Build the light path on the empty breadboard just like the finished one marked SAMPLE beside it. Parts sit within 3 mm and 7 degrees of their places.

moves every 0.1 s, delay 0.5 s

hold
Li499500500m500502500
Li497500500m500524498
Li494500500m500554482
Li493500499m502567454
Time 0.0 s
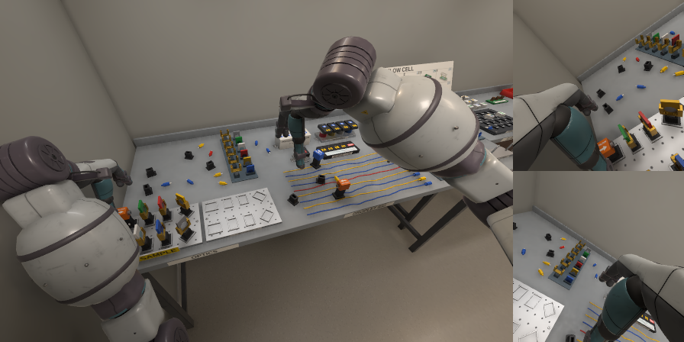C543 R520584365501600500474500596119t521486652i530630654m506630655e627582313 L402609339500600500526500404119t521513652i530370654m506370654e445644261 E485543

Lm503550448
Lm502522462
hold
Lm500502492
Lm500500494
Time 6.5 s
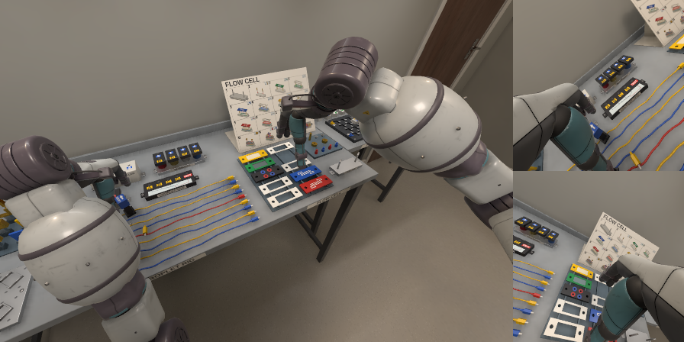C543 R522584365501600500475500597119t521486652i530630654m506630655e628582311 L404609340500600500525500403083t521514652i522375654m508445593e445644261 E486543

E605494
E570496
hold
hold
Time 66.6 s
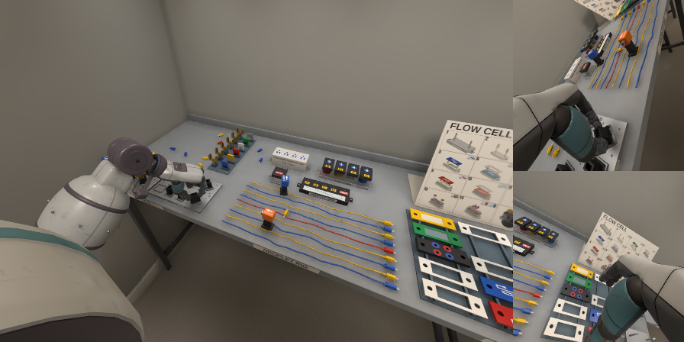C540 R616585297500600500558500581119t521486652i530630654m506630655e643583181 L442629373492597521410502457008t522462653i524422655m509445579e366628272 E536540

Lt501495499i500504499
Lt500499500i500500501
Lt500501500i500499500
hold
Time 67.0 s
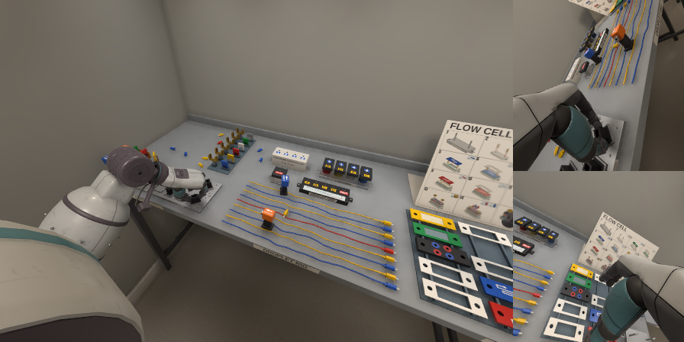C540 R616585297500600500558500581119t521486652i530630654m506630655e643583181 L443630372488594531410503457008t522462653i524423655m509445579e367631266 E536540

Lt500501500i500499499
Lt500501500
Lt500502500i499497500
Lt501502499i500498500
Lt500502500
Lt500501500i500499500m500501506
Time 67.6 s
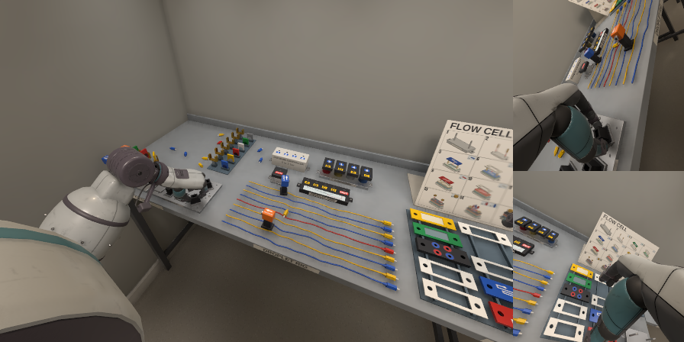C540 R616585297500600499558500581119t521486652i530630654m506630655e643583181 L443630372488594531410503457010t521464654i524422655m509445579e367631266 E536540

L500498500t500503500i499496500m500500507
L500493500m500500507
L500486500
L500477500m499500503
L500469500m499500503
L500462500
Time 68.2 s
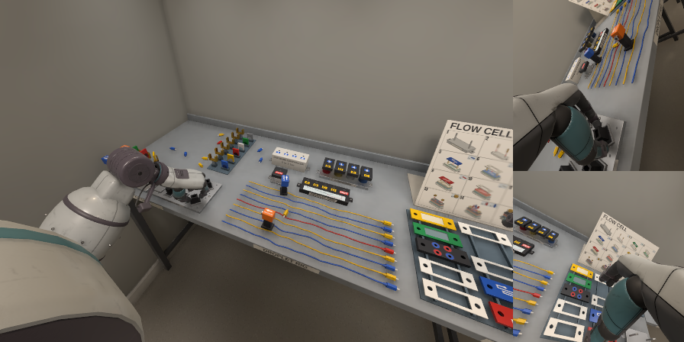C540 R616585297500600499558500581119t521486652i530630654m506630655e643583181 L443630372488594531410503457014t521467653i524419655m509445580e367631266 E536540

L499459500m500500503e495486529
L500460500m500500503e496486530
L500467501e496486525
L500477501m500500502e497489517
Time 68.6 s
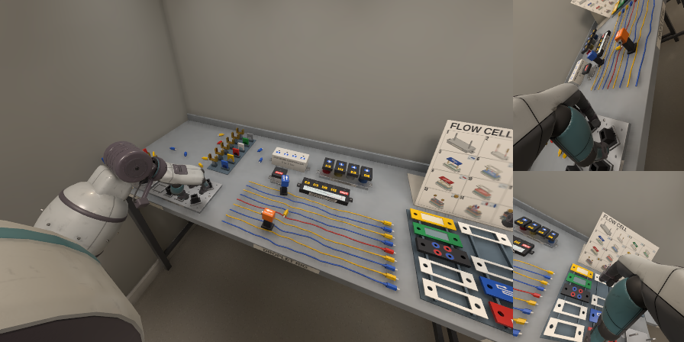C540 R616585297500600499558500581119t521486652i530630654m506630655e643583181 L443626372489594531410503457018t521469653i523415655m509445587e366629269 E536540

L499487500
hold
hold
hold
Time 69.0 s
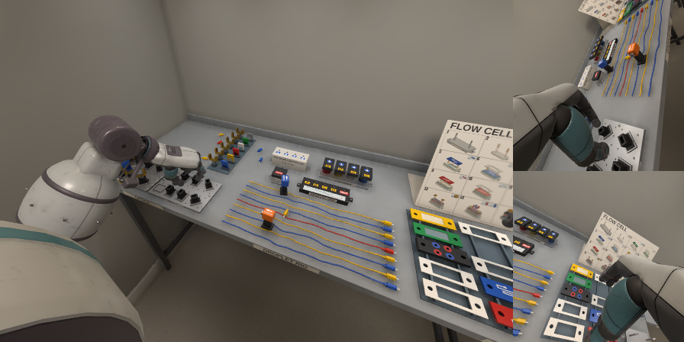C540 R616585297500600499558500581119t521486652i530630654m506630655e643583181 L443608372489594531410503457018t522469653i523415655m508445591e364623280 E536540

hold
B500495500
B501487500
L502499499 B502478501
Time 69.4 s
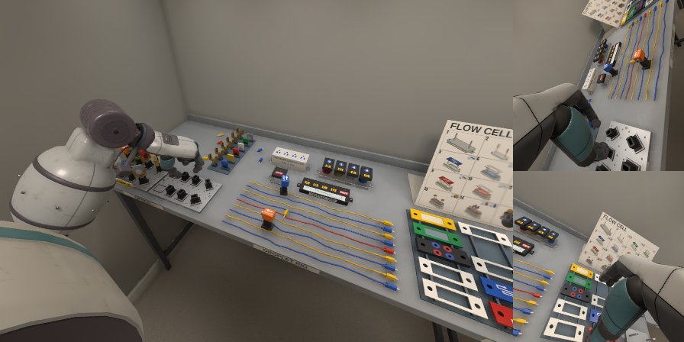C540 R616585297500600499558500581119t521486652i530630654m506630655e643583181 L442601372488594531410503457018t522469653i523415655m508445592e363620285 E536540

B502473501
B502472501
B502476501
B502483501
B501492500
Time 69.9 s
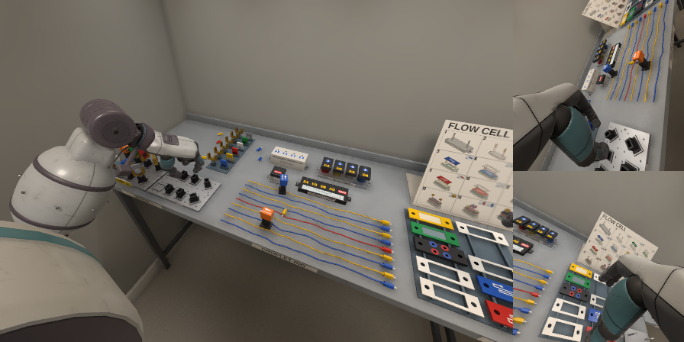C540 R617585297501600499558500581119t521486652i530630654m506630655e643583181 L443602372489594531410503457018t522469653i523415655m508445592e363620285 E536540

hold
hold
hold
hold
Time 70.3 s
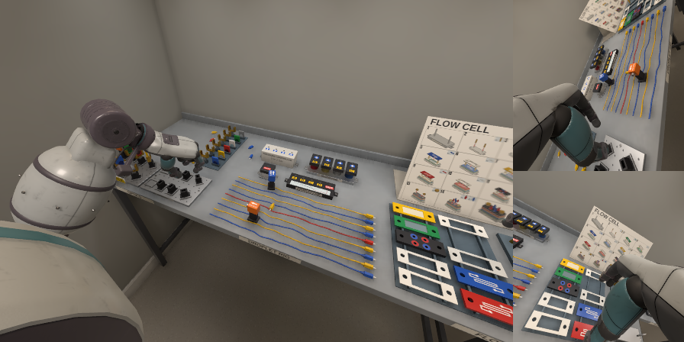C540 R616585297500600500558500581119t521486652i530630654m506630655e641583182 L442601372488594531410503457018t522469653i523415655m508445592e361620286 E536540

hold
hold
hold
hold
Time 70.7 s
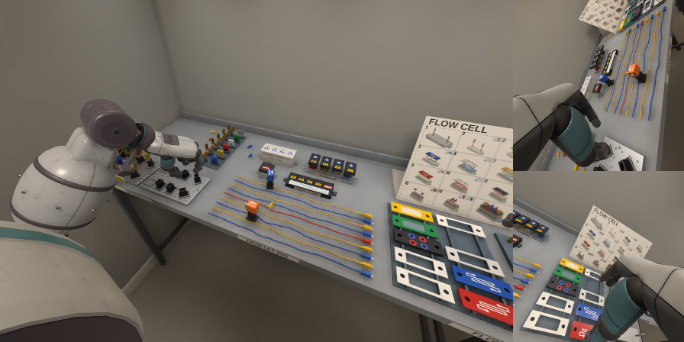C540 R616585297500600499558500581119t521486652i530630654m506630655e643583181 L443601372488594531410503457018t522469653i523415655m508445592e363620285 E536540

L502499499500503500500t500502500i500498500
L506497498499508500500
L511497497498515499500
L515498496497522499500
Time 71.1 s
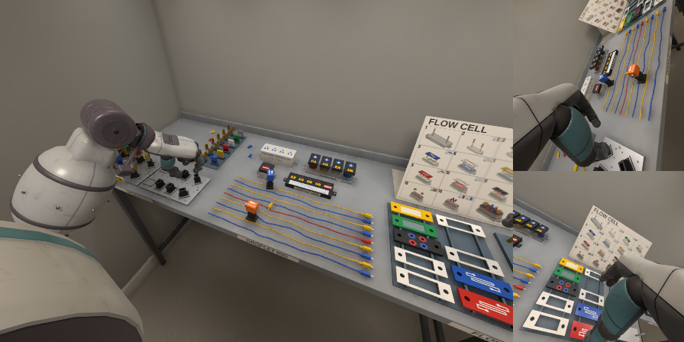C540 R616585297500600499558500581119t521486652i530630654m506630655e643583181 L443601372488594531410503457018t522469653i523415655m508445592e363620285 E536540

L518499494496527500500
L519498494495529500500
L520499494495529500500e501483528
L521499495495529500500
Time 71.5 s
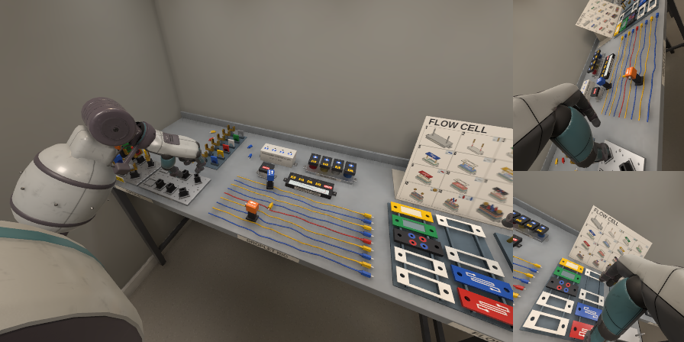C540 R616585297500600499558500581119t521486652i530630654m506630655e643583181 L444600371491595531406503465021t521471653i523413655m508445593e363619286 E536540

L522500495495529501500
L522499494496530501500
L522499494496530502500
L522500494496529502500
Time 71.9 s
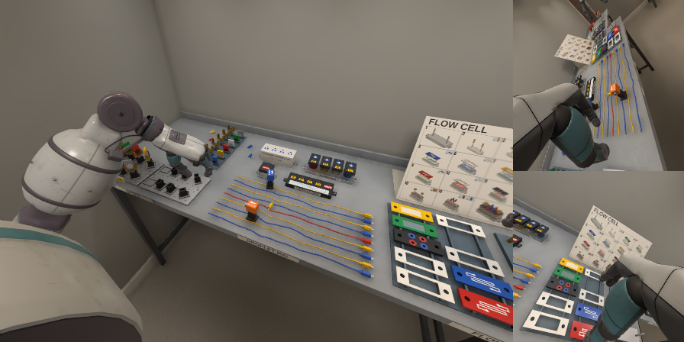C540 R616585297500600499558500581119t521486652i530630654m506630655e643583181 L453600369502596527400502503021t521471653i523413655m508445593e361613294 E536540

L522500495496528502500
L521500495497528502500e508459538
L519500496498524503500e505454534
L515500496498520502500e511469528
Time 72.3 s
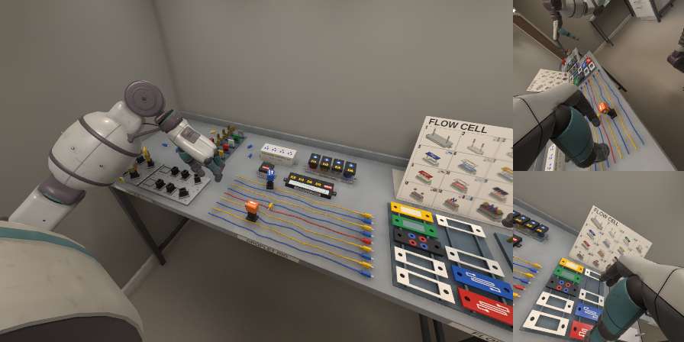C540 R616585297500600499558500581119t521486652i530630654m506630655e643583181 L462600366511598518411501545021t521471653i523413655m508445593e362604308 E536540

L514501496498518502500e522495523
L516502495499520502500
L519502495499523503500
L521504495499526504500
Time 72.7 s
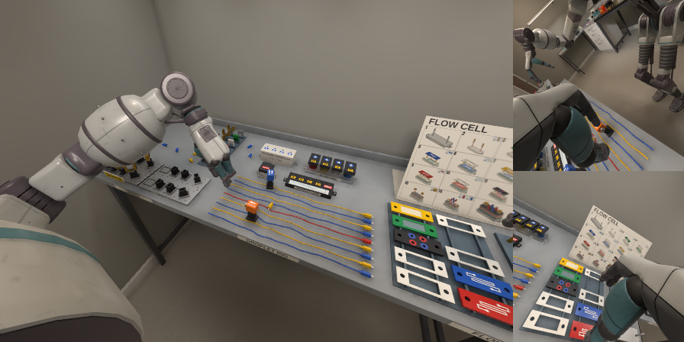C540 R616585297500600499558500581119t521486652i530630654m506630655e643583181 L471600363512599509436501577021t521471653i523413655m508445593e365589324 E536540

L523505494500528504500e545506527
L523506493500528504500e535487527
L520506493501525504500e526474526
L518508494501523504500e521468524
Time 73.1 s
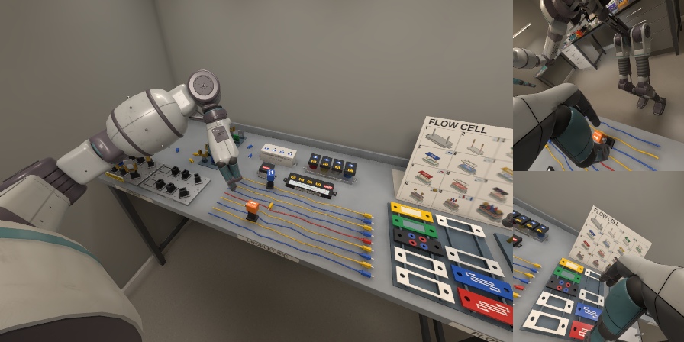C540 R616585297500600499558500581119t521486652i530630654m506630655e643583181 L478601361510599504461501592021t521471653i523413655m508445593e374584335 E536540

L517516494501522503500e521470521
L517523495501522503500e522475518
L513524496500516502500e516482512
L506518498500507501500e506487506
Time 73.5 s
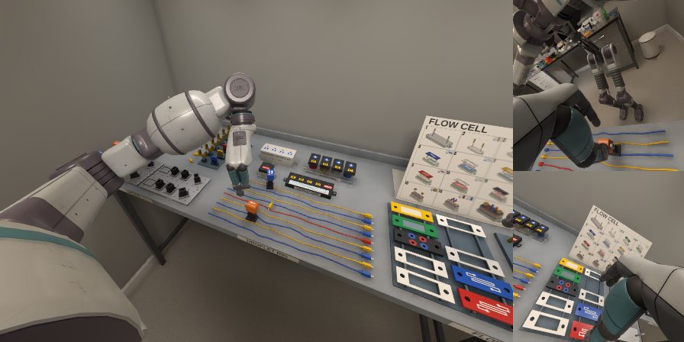C540 R616585297500600499558500581119t521486652i530630654m506630655e643583181 L486603358505600500500500600021t521471653i523413655m508445593e391586346 E536540

L501511499e499492502
hold
hold
hold
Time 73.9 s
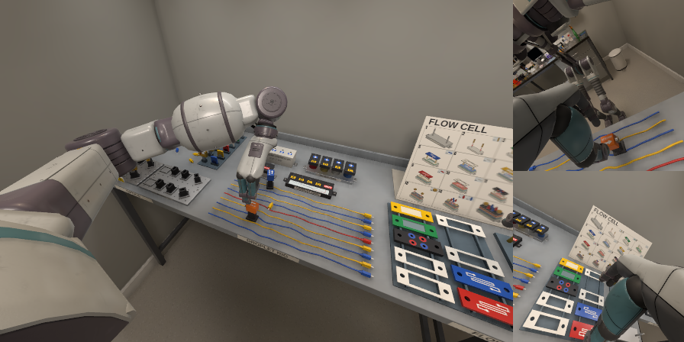C540 R616585297500600499558500581119t521486652i530630654m506630655e643583181 L494610356500600500532500595021t521471653i523413655m508445593e401574355 E536540

L498504500
L496508501e495495499
L496512501e496489501
L498513500501500500500t500498500i500501500e498488502
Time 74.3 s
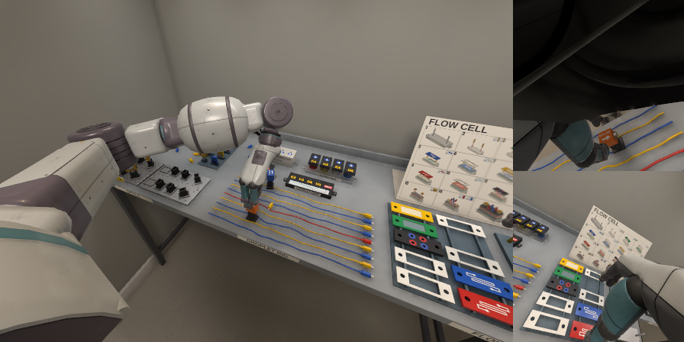C540 R616585297500600499558500581119t521486652i530630654m506630655e643583181 L494614356500600500535500594021t521471653i523413655m508445593e403571357 E536540

L500512499t500495500i500504500e498495501
L501508500
Lt500496500i500504500
Lt500497500i500505500
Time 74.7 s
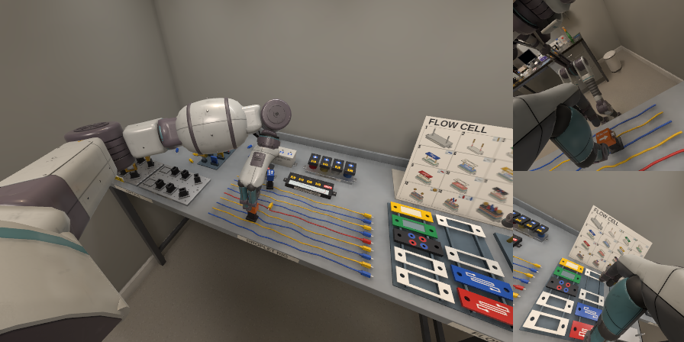C540 R616585297500600499558500581119t521486652i530630654m506630655e643583181 L493617356500600500535500594021t521471653i523413655m508445593e402570356 E536540

Lt500497500
Lt500497500i501505500
Lt500497500i501505500
Lt500499500i500502500
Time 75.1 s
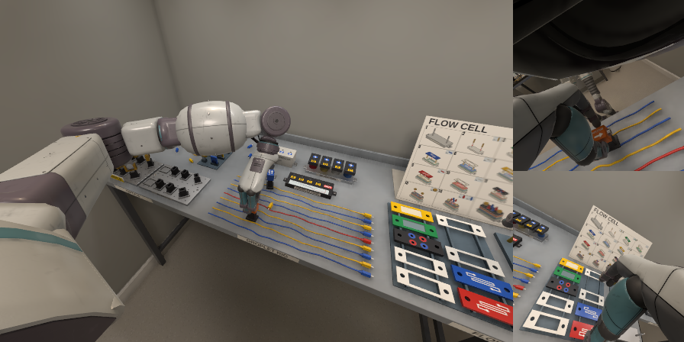C540 R616585297500600499558500581119t521486652i530630654m506630655e643583181 L493621356500600501535499594015t522467653i523416655m508445593e401567357 E536540

Lt500496499i500505499m500500498
Lt501492498i501508498m500501496
Lt500491497i501508497
Lt501489497i502510497m500500496
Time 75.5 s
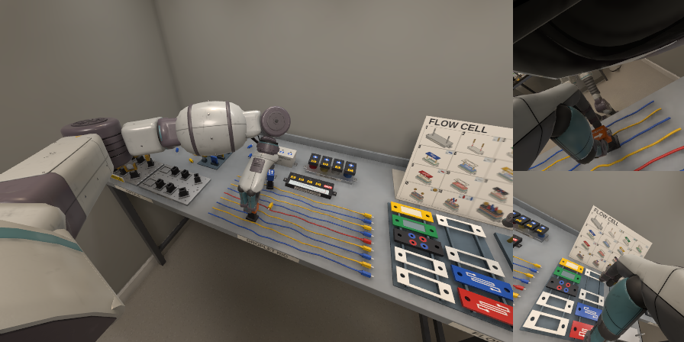C540 R616585297500600499558500581119t521486652i530630654m506630655e643583181 L493621356500600501535499594011t522464653i523420655m508445593e401567357 E536540

Lm500500496
Lt501490498m500500496
L500499500m500500496
L500493500
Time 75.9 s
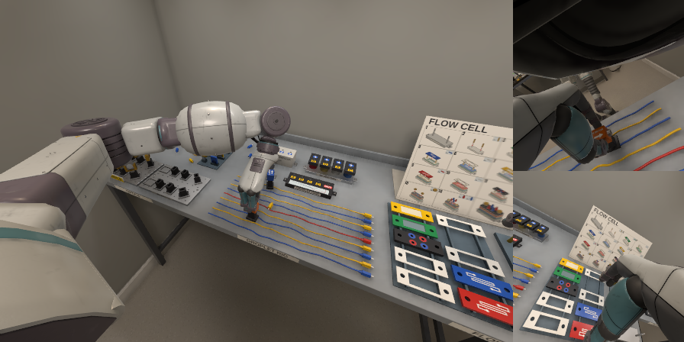C540 R616585297500600499558500581119t521486652i530630654m506630655e643583181 L493621356500600501535499594009t522464653i523422655m508446590e401567357 E536540

L498485501500499500500m500500496
L493473504500494500500
L487465508500487500500m500500496
L479466514500479500500
